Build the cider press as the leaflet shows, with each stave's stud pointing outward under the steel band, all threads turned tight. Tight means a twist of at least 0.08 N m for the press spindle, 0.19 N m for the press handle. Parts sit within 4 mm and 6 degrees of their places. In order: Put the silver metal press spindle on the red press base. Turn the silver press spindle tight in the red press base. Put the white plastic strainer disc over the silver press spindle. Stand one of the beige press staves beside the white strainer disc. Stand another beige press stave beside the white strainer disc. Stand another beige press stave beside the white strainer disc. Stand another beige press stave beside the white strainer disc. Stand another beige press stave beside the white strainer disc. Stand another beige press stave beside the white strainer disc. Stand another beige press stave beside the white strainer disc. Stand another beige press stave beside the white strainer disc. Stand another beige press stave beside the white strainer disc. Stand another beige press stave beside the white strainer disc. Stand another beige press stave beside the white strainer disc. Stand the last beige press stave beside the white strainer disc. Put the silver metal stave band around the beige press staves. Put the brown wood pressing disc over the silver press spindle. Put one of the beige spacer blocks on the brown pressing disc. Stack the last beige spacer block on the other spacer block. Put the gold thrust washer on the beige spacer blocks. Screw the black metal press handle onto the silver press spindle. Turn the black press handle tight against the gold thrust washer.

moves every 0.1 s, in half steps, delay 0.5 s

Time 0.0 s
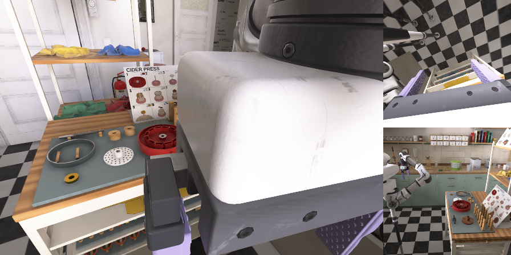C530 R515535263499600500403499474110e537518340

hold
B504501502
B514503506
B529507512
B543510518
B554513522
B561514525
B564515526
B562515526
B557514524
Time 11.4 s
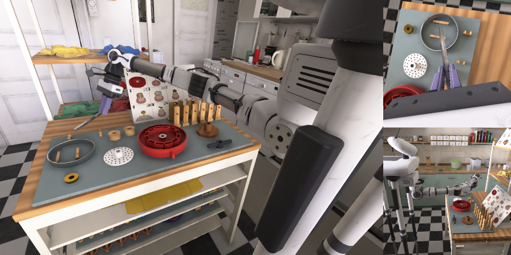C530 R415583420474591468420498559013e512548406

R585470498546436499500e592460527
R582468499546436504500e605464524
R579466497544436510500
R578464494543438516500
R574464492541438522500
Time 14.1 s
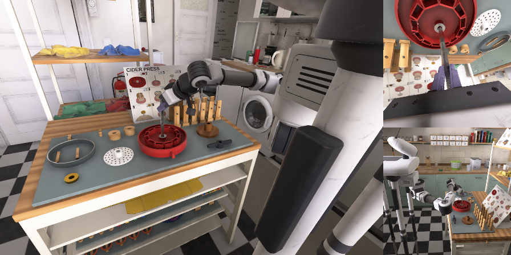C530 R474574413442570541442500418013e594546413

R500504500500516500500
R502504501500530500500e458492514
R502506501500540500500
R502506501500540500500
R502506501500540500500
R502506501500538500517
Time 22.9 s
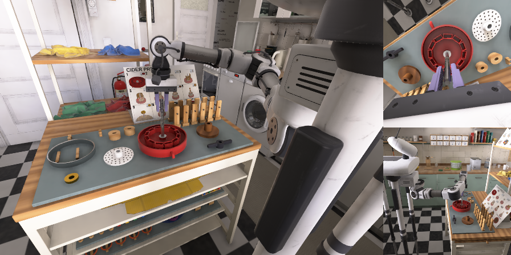C530 R476575412499600501405500470021e564532419

R500500500500460500500
R500500500500486500500
hold
hold
hold
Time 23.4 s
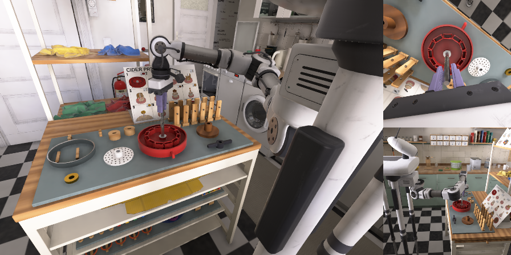C530 R476575412499600501477501403021e564533419

hold
hold
hold
hold
hold
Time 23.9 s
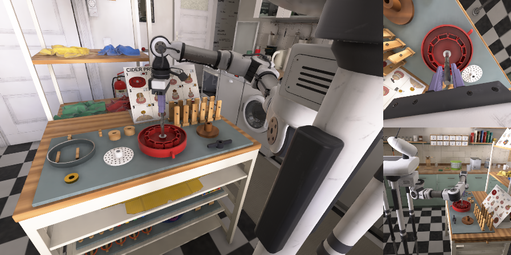C530 R476575412499600501495501400017e564534419

R501500498
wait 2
R501500498500546500500
R501500498500592500500
R501500498500618500500
R501500498500620500500
R501500498500620500500
R501500498500620500500
R501500498500622500500
R501500498500622500500e507464490
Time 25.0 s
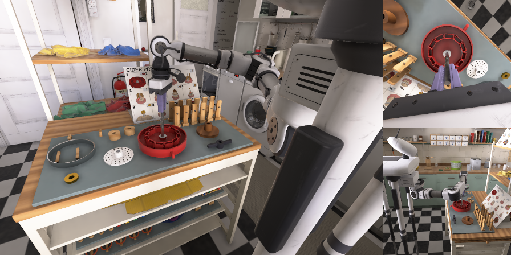C530 R476575412499600501475501403013e564533419

R503500499500620500500
R503500499500620500500
R503500499500620500500
R503500499500620500500e502490496
R503500499500622500500e503498499
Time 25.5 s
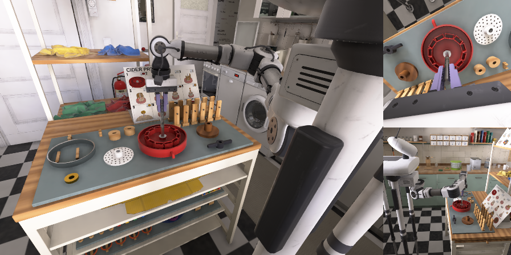C530 R476575412499600501404500472013e565526417

R503500499500622500500e503498499
R503500499500620500500e502502501
R503500499500620500500
R503500499500620500500e503500499
R503500499502622501500e502504501
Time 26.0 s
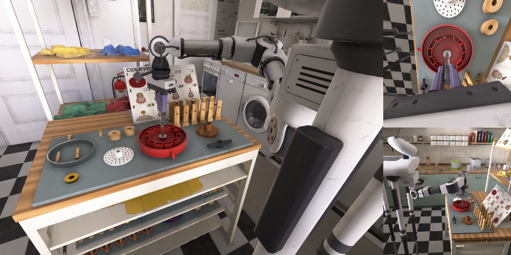C530 R475575412500600501435499576013e565519415

R503500499502620501500
R504500497502620501500e502502501
R504500497502620501500
R503500499502622501500e505496498
R502500496500622500500e502504501
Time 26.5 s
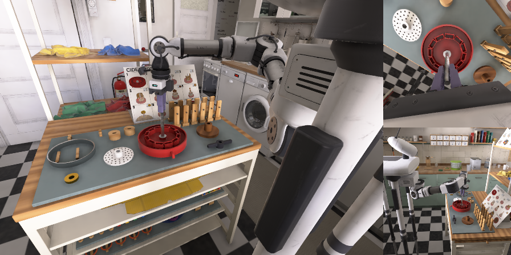C530 R475575412500600501533499594013e565518415

R501500498500620500500
R502500496500620500500e504500500
R502500496500620500500e502502501
R501500498500620500500
R501498498500614500510
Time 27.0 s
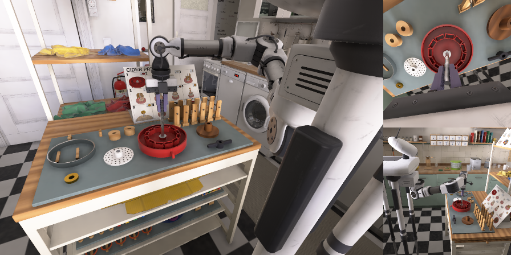C530 R475576412500600501596500529013e566518415

R501498498500580500507e502480492
R501498498500532500500
R501498498500466500500
R500500500502414501500
R500502500500386500500
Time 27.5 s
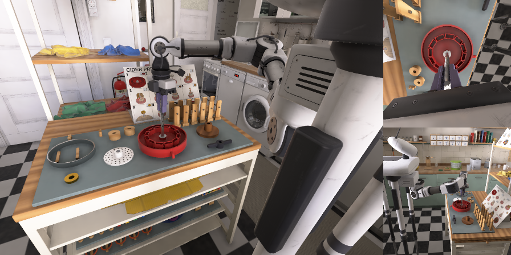C530 R476576412499600501573501432013e566518415

R500502500501382498500
R500500500501382498500
R500500500500380500500e498540512
R500500500500380500500
R500502500500380500500
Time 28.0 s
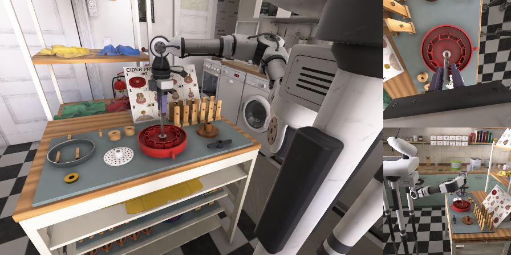C530 R476575412499600501560501420020e566517414

R500500500500380500500
R498500499500380500500
R500500500500380500500
R500500500500380500500
R500500500500380500500
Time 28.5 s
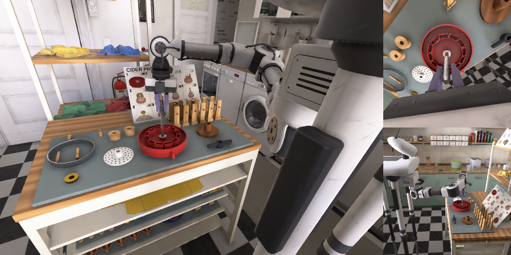C530 R476575412499600501599501511020e565526417

R500500500502382501500e500500500
R500500500502382501500
R502500501500380500500
R500500500500380500500e497506501
R500500500501380498500e504486497
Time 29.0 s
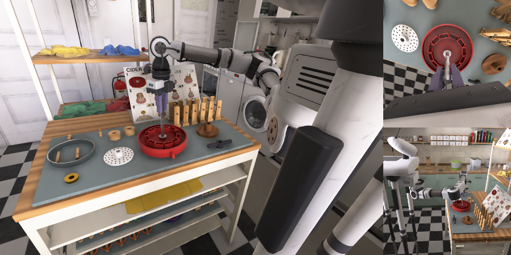C530 R476576412500600501540500591020e564532418

R500500500501380498500
R500500500500380500500
R500500500500380500500e499510502
R500500500500380500500e504486497
R500500500501382498500
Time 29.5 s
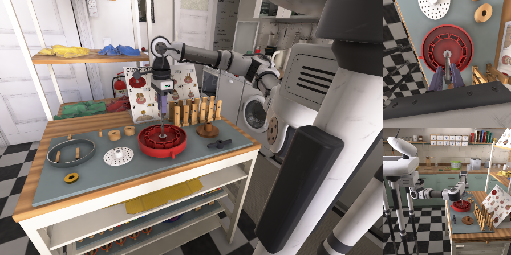C530 R476576412499600501442499581020e564534419

R500500500500382500500
R500500500500380500500e499510502
R500500500500380500500e499486497
R500500500501380498500
R500500500501388498480
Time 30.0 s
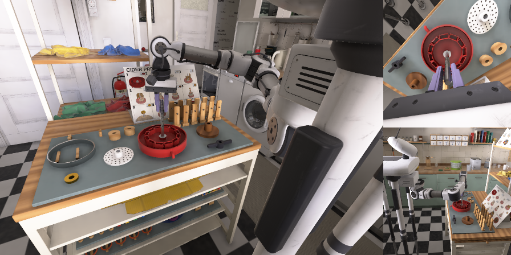C530 R476576412499600501400499500020e564533419

R500502500500420500500
R500500500500460500500
R500500500500486500500
hold
hold
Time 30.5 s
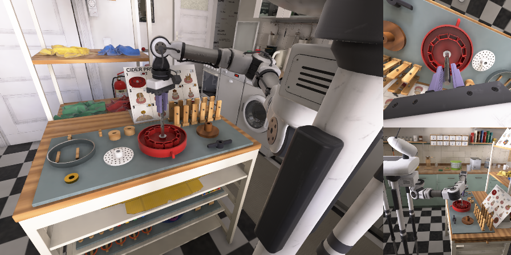C530 R476575412499600501458501409020e564532419

hold
hold
R499500497500546500500
R499500497500594500500
R499500497500620500500
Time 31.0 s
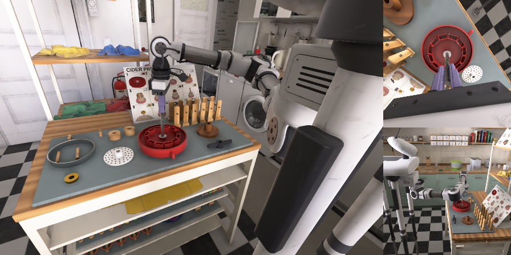C530 R476576412499600501495501400013e564534419

R501500498500620500500
R500500500500620500500
R500500500500620500500
R500500500500622500500
R500500500500620500500
R500500500500620500500
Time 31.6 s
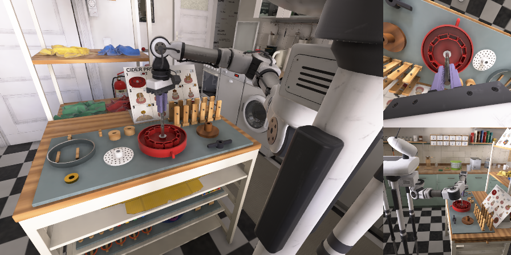C530 R476576412499600501439500421013e565532418

R502500501500620500500e507460488
R503500499500620500500
R503500499500620500500e506482494
R503500499500620500500e504500500
R503500499500620500500
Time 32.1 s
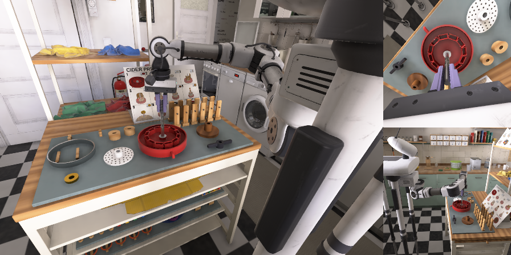C530 R475576412500600501401499514013e565525417

R503500499500618500500e504506502
R503500499500618500500
R504498497500620500500e503498499
R504500497500620500500e504504502
R504500497502620501500
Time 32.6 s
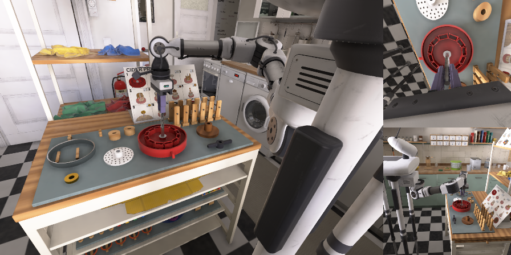C530 R475576412500600501462499593013e565519415

R504500497500620500500e503512504
R504500497500620500500
R504500497500618500500e503500499
R502500496500618500500e502504501
R502500496500620500500
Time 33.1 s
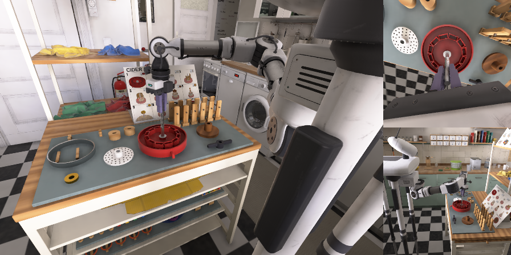C530 R475576412500600501561500579013e565519415

R502500496500620500500e502502501
R502500496500620500500e501506503
R502500496500618500500
R502498496500612500510
R501498498500578500507
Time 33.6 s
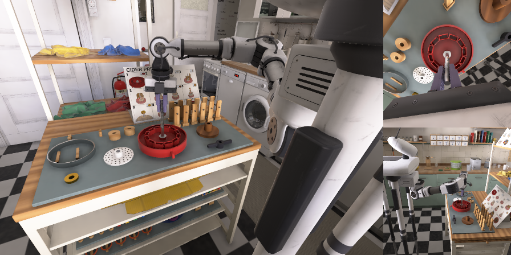C530 R475576413500600501600501498013e566519415

hold
R501498498500468500500
R499498497500414500500e501530512
R500500500500384500500
R500502500500380500500
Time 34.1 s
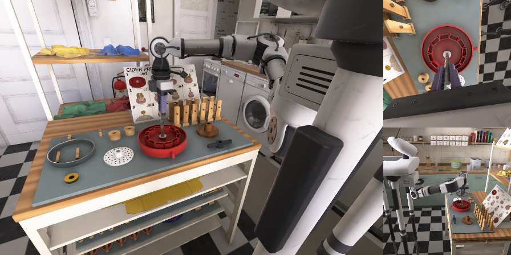C530 R476576412499600501543501410013e566517414

R500502500502380501500
R499500497502380501500
R498500499500380500500e495534509
R500500500501382498500
R499502502501382498500
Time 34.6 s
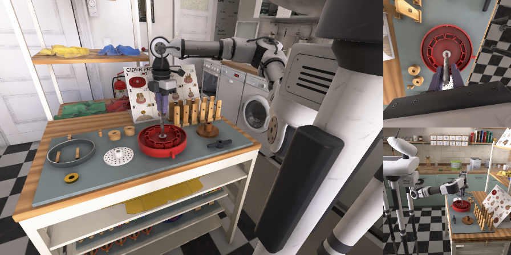C530 R476576412499600500575501434020e566520415

R500500500500380500500
R500500500500380500500
R500500500500380500500e497526505
R500500500500380500500
R500500500500380500500e500500500
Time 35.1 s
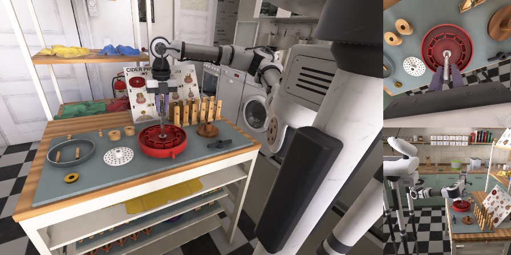C530 R476576412499600501591500541020e565528417

R500500500500380500500
R500500500502380501500
R500500500500380500500
R500500500501382498500e499484497
R500500500501382498500
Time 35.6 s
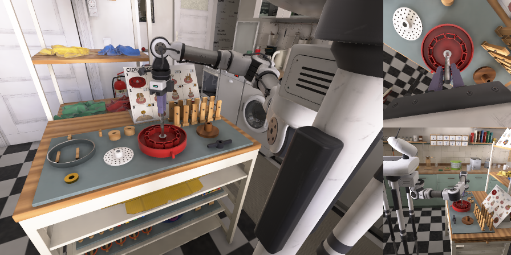C530 R476576412499600501510500599020e564534419

R500500500500380500500
R500502500500380500500
R500500500500380500500e505490498
R500500500500380500500
R500498500500380500500
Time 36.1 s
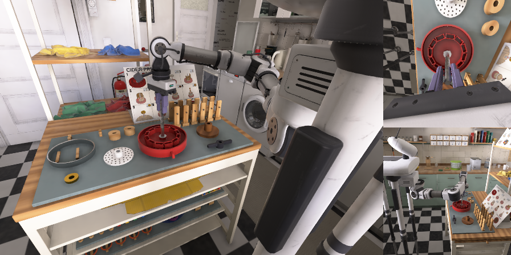C530 R476576412499600501426499567020e564534419

R500502500500380500500
R500500500501380498500
R500500500501380498500
R500500500501388498480
R500500500500422500500
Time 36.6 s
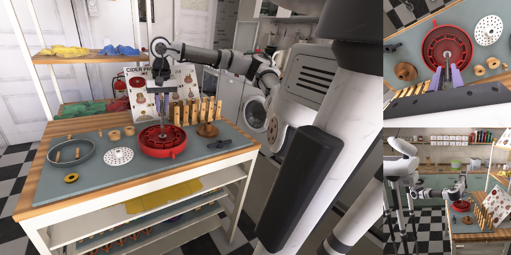C530 R476576412499600501408500460020e565533419

R498500499500460500500
R500500500500486500500
hold
hold
hold
